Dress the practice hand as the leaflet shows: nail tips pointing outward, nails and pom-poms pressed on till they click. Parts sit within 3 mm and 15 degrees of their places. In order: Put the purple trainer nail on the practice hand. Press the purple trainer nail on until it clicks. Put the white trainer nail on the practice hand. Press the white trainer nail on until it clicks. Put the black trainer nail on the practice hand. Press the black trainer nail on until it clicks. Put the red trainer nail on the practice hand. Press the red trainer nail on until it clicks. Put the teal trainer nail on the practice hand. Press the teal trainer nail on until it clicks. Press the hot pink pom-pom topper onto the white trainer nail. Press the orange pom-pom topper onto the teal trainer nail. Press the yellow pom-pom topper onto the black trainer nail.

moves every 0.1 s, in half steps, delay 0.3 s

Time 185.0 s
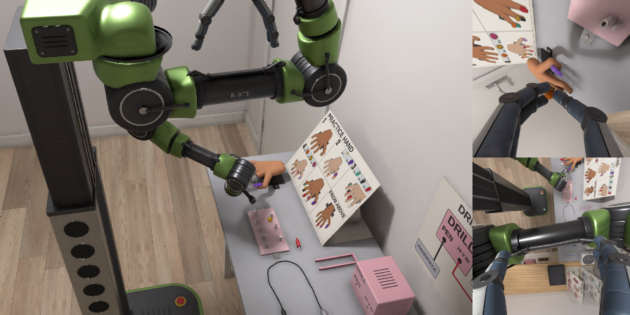C540 R502595453500600500598500520126t500425646i512574647m488574647e545620465 L522778552542554573430571488004t500511645i512490647m488489647e436708545

L484500562526538509500
L486500564526538509500
L486500564528538507500
L486500564528538507500
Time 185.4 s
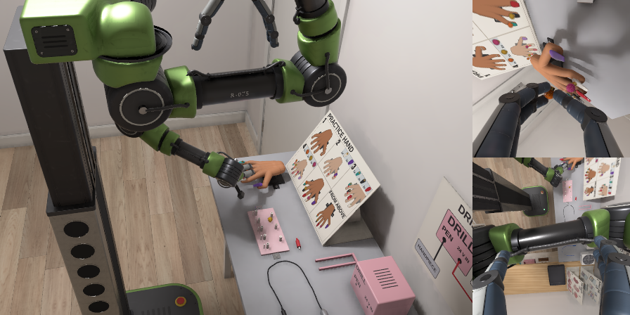C540 R502595453500600500598500520126t500425646i512574647m488574647e545620465 L519778564557544569427565519004t500511645i512490647m488489647e425708549

L484500562526536509500
L486500561525536508500
L487502559525536508500t500494498m500507497
L487508557523534506500
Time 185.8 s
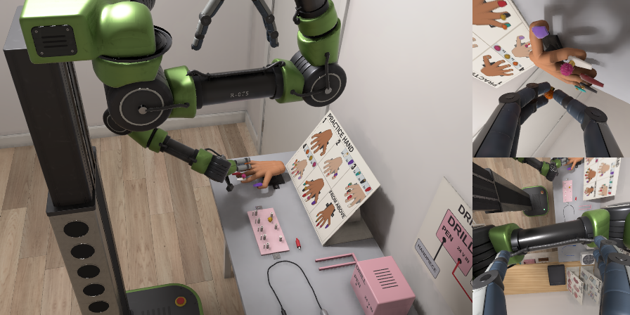C540 R502595453500600500598500520126t500425646i512574647m488574647e545620465 L518778576570537561431556545004t500511645i512490647m488489647e416707550

L486516554520530507500
L487528549519526505500
L490534544515520504500
L493528528510512503500
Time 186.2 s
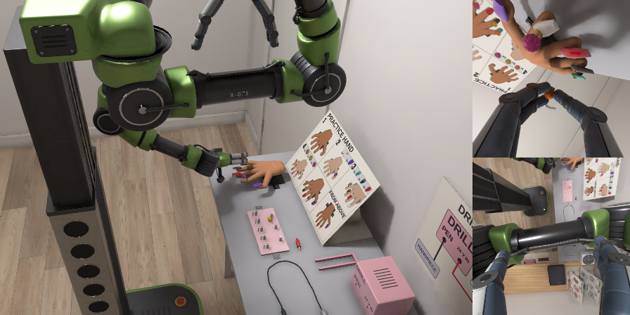C540 R502595453500600500598500520126t500425646i512574647m488574647e545620465 L516779585579534551439546564004t500511646i512490647m488490647e410706547

L497514513504506501500
hold
hold
hold
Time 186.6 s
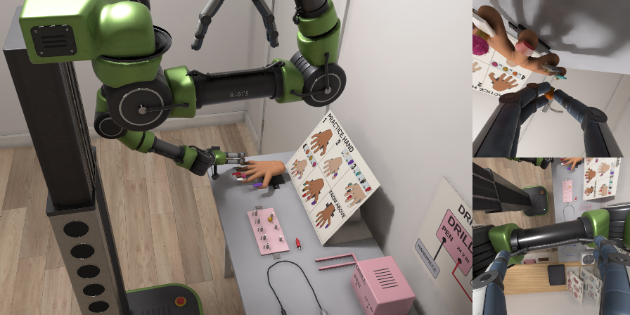C540 R502595453500600500598500520126t500425646i512574647m488574647e545620465 L515784591584532544446539575004t500512646i512490647m488490647e411706543

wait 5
L498500499
L498504499
L498506499
L498508499500500497500
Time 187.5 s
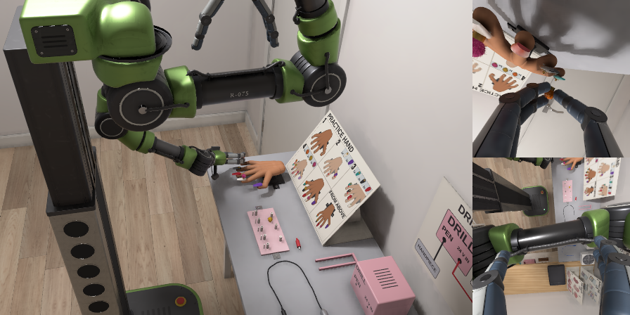C540 R502595453500600500598500520126t500425646i512574647m488574647e545620465 L515784591584532544446539575004t500512646i512490647m488490647e411706542

L498508499
L498508499
L498506499
L500504500
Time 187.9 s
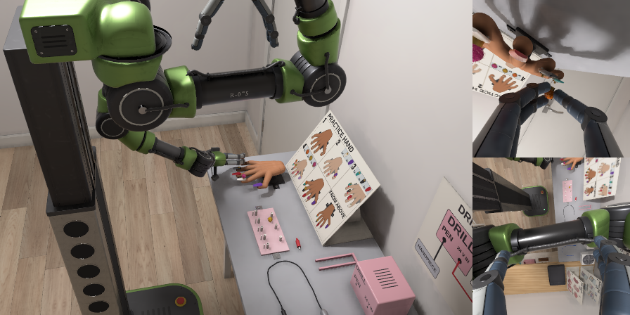C540 R502595453500600500598500520126t500425646i512574647m488574647e545620465 L515786591584531544446539575004t500512646i512490647m488490647e412706543

L500504500
L498504499
hold
hold
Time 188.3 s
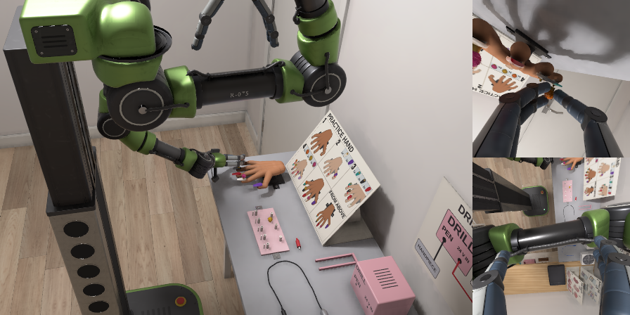C540 R502595453500600500598500520126t500425646i512574647m488574647e545620465 L515787591584531544447539575004t500512646i512490647m488490647e413706543

L497500500
hold
hold
hold
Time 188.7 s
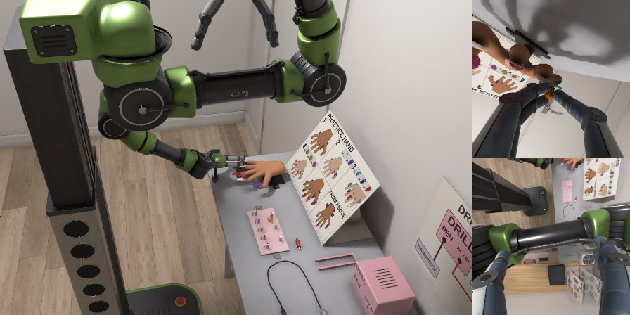C540 R502595453500600500598500520126t500425646i512574647m488574647e545620465 L515788591584531544447539575004t500512646i512491647m488490647e413706543

hold
L498504499t500490496i500509496m500509496
L498508499t500484493i500513494m500513494
L498512499t500484492m500514493
L497514500m500515493
Lm500516493
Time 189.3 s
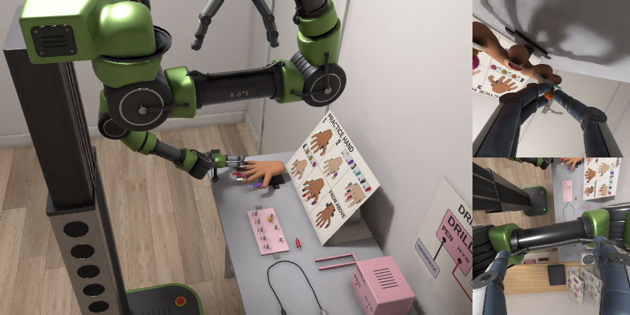C540 R502595453500600500598500520126t500425646i512574647m488574647e545620465 L515788591584531544447539575003t500511645i512492646m488489647e413706543

L498512499500500503500t500486494m500515494
hold
Lt500485492i500511495
hold
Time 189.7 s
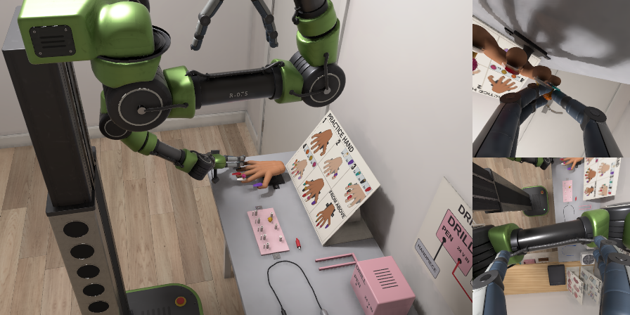C540 R501595453500600500598500520126t500425646i512574647m488574647e545620465 L515788591585530544447540575001t500509644i512493646m488488647e414707543

L497510500
L497506500
L497502500
L498500499
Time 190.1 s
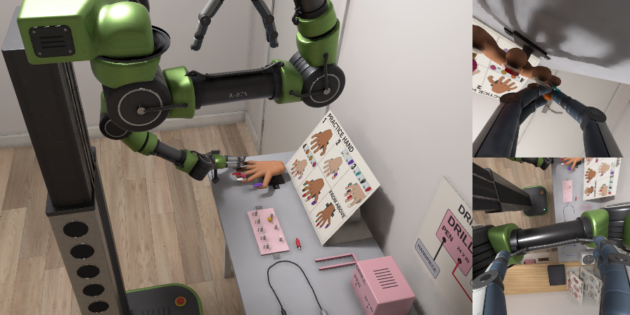C540 R502595453500600500598500520126t500425646i512574647m488574647e545621465 L515788591584530545447539575001t500508644i512493645m488488647e415707543

L498498499t500489495i500508497m500512496
Lt500496498i500503499m500504499
Lt500501500i500499500m500499500
Lt500502500i500498500m500497500
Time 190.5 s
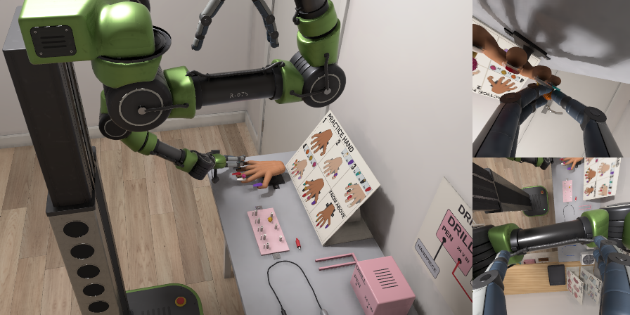C540 R502595453500600500598500520126t500425646i512574647m488574647e545621465 L515788591584531544446539575001t500509644i512493645m488488647e414707543

Lt500502500i500496500m500496500
Lt500502500m500496500
Li500497500
Li500498500
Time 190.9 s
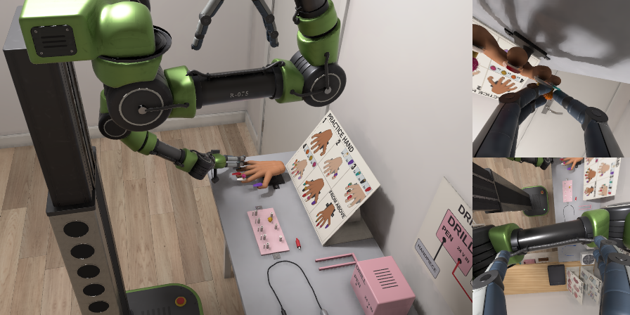C540 R502595453500600500598500520126t500425646i512574647m488574647e545620465 L515788591584531544446539575005t500511645i512492646m488486647e414706543

L497498500i500498500m500501500
L493496496t500502500i500497501
L488496495t500503501i500497501
L482494490
L478492489
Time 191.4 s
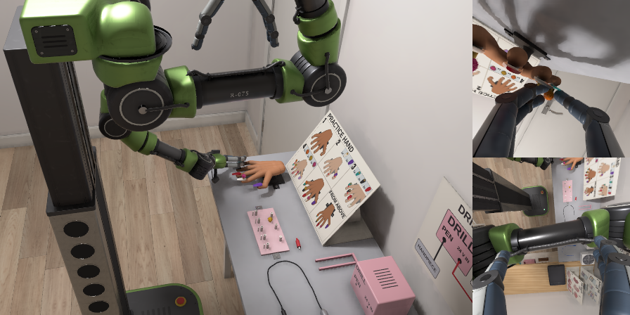C540 R502595453500600500598500520126t500425646i512574647m488574647e545620465 L515788591584531544446539575010t500513645i512488646m488483647e414706543

L478492489t500501500i500499500
L482492490
hold
hold
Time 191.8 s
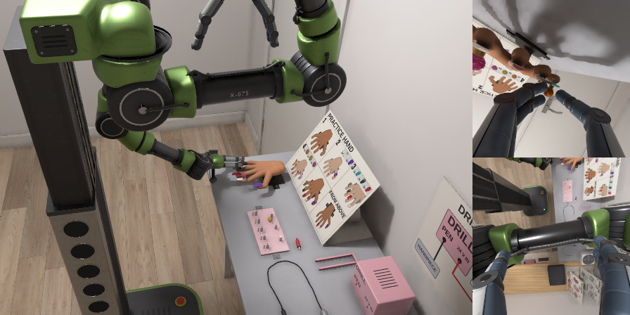C540 R502595453500600500598500520126t500425646i512574647m488574647e545620465 L512787590584531544446539575013t500516646i512486646m488484647e411706543

L498498499
hold
hold
hold
hold
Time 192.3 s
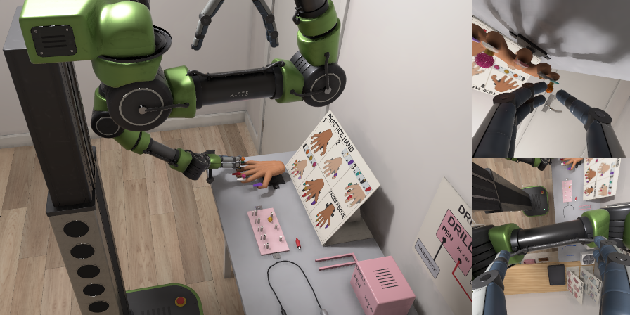C540 R502595453500600500598500520126t500425646i512574647m488574647e545620465 L510786589584531544446539575014t500516645i512485646m488484647e408705543

hold
hold
L498500499
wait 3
L499482494499502502500m500501500
L503466487498502506500
L510460472497506513500
L519468456495508522500
L529478441491512529500
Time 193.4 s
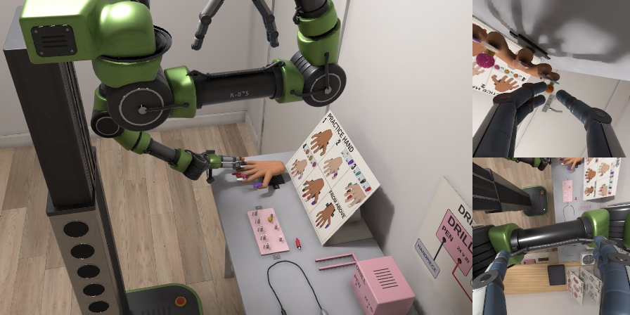C540 R502595453500600500598500520126t500425646i512574647m488574647e545620465 L511786589584531544446539575014t500516645i512485646m488484647e408705543

L532488430489514535500
L537494424488516539500
L537498421487516541500
L538498420487516541500
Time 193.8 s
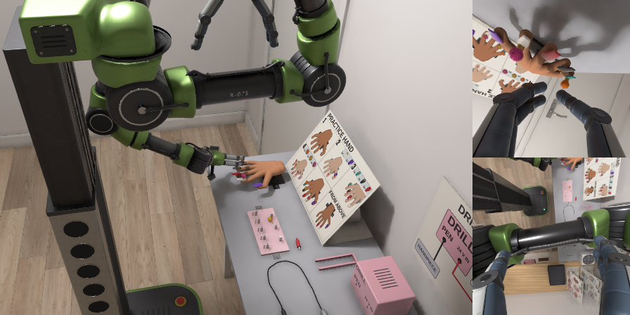C540 R502595453500600500598500520126t500425646i512574647m488574647e545620465 L513780582582542539445535576014t500516645i512485646m488485647e405704546

L537502419487516541500
L537502421488516539500
L537506424488516539500
L536508429488516539500
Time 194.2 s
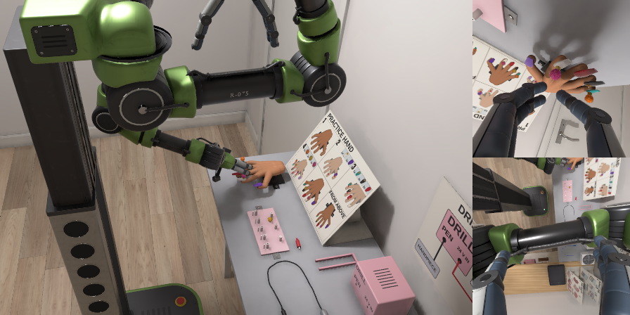C540 R502595453500600500598500520126t500425646i512574647m488574647e545620465 L520780568572564528445527579014t500516645i512485646m488485647e411706549

L536510429487516541500
L535512430487514541500
L536514429487514541500
L536514429488516539500
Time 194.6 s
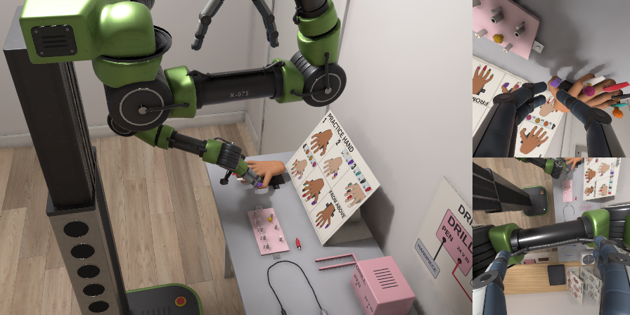C540 R502595453500600500598500520126t500425646i512574647m488574647e545620465 L526782554556581517447520582014t500516645i512485646m488485647e423708548

L535516430488516539500
L533518436489514535500
L530520439490512531500
L525524445492508525500
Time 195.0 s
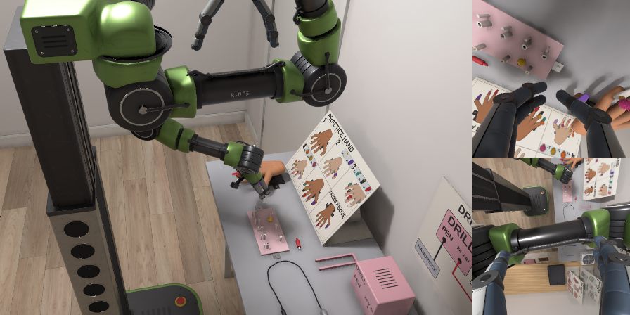C540 R502595453500600500598500520126t500425646i512574647m488574647e545620465 L533785540533594505451513586014t500516645i512485646m488485647e445708543

L523524451493506518500
L514518467
hold
hold
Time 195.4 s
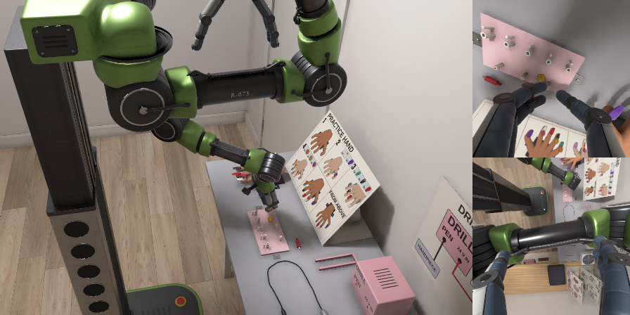C540 R502595453500600500598500520126t500425646i512574647m488574647e545620465 L538789530517599498454509589014t500516645i512485646m488485647e457705539

hold
hold
hold
hold
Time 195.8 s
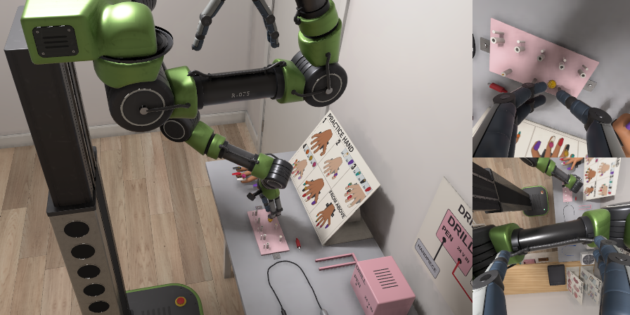C540 R502595453500600500598500520126t500425646i512574647m488574647e545620465 L540791526513599496455509589014t500516645i512485646m488485647e463703536

L499502502500502500500
L500506503
L499508504
L497512503
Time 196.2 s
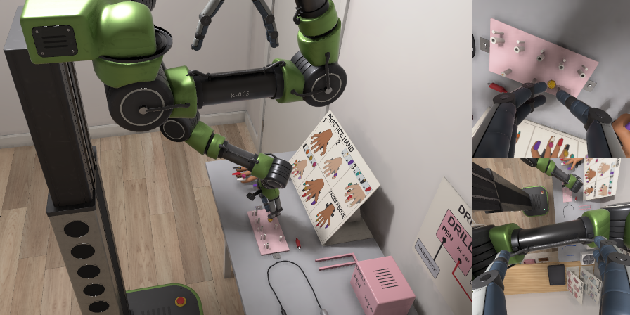C540 R502595453500600500598500520126t500425646i512574647m488574647e545620465 L540792526513599496455509589014t500516645i512485646m488485647e463703537

L499518502500500500500
L497524500
L497528500
L497528500
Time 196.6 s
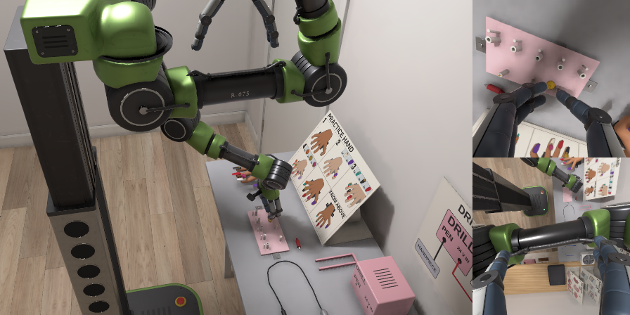C540 R502595453500600500598500520126t500425646i512574647m488574647e545620465 L540794527513599496456509589014t500516645i512485646m488485647e465702536

L498520499
L497512500
hold
L499502502
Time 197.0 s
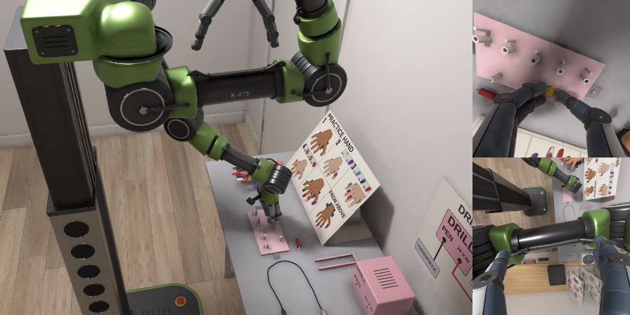C540 R502595453500600500598500520126t500425646i512574647m488574647e545620465 L540799527512599496456509589014t500516645i512485646m488485647e467701536

hold
L500498500t500495500i500505500m500505500
hold
Lt500495500m500506500
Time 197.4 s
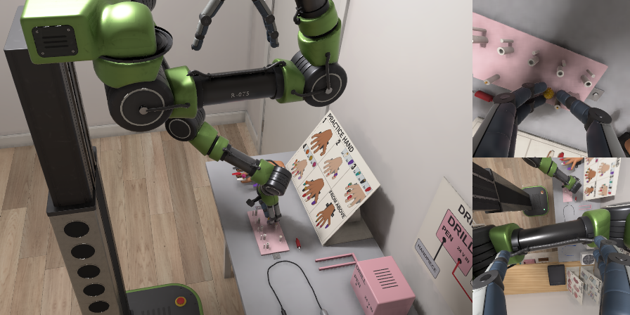C540 R502595453500600500598500520126t500425646i512574647m488574647e545620465 L540800527512599496456509589014t500516645i512485646m488485647e468701535

Lt500500499m500503500
Lt500497498i500502499m500503498
Lt500493497i500505498m500505497
hold
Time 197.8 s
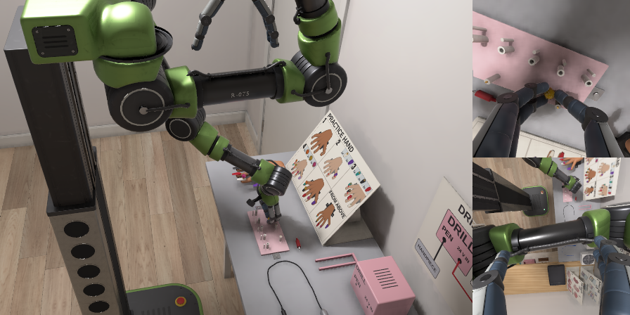C540 R502595453500600500598500520126t500425646i512574647m488574647e545620465 L540800527512599496456509589007t500513646i512488647m488489647e468701535

hold
L497490500
L497478500
L497456500
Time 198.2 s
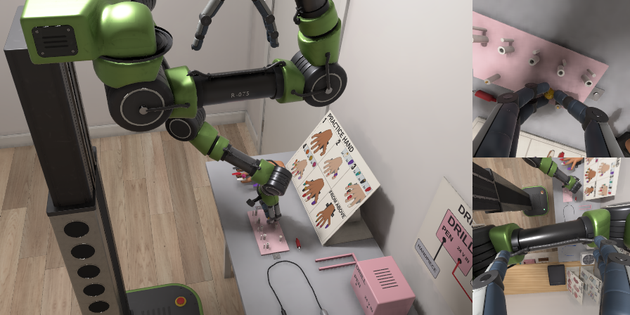C540 R502595453500600500598500520126t500425646i512574647m488574647e545620465 L540800527512599496456509589005t500511645i512489646m488490646e468701535

L495438506
L485428527
L474428554
L462440580
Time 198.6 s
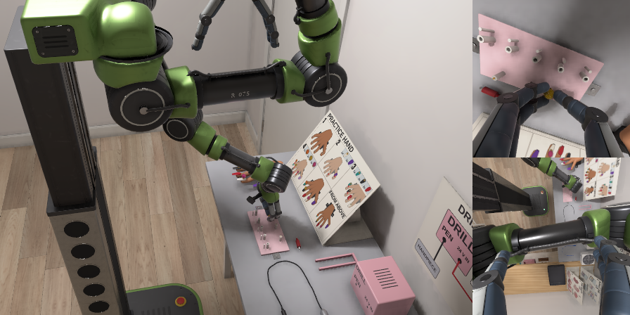C540 R502595453500600500598500520126t500425646i512574647m488574647e545620465 L540795527513599496456509589004t500511645i512489646m488490646e466702536

L454452599
L450464610
L448472613
L448478613502500501500
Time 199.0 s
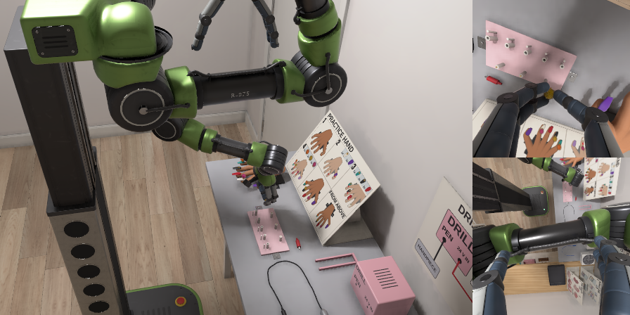C540 R502595453500600500598500520126t500425646i512574647m488574647e545620465 L536783536513599496456509589005t500511645i512489646m488490646e456705540

L448484613
L448490613
L448496610
L451504600
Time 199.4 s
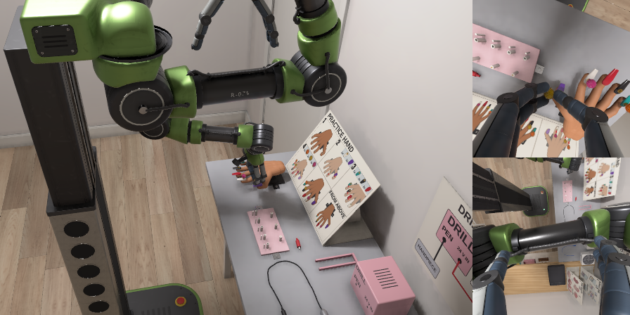C540 R502595453500600500598500520126t500425646i512574647m488574647e545620465 L527778556512599495456510589005t500511645i512489646m488490646e443708545

L458512585
L468522567
L476526550
L484520531i500506497m500503499
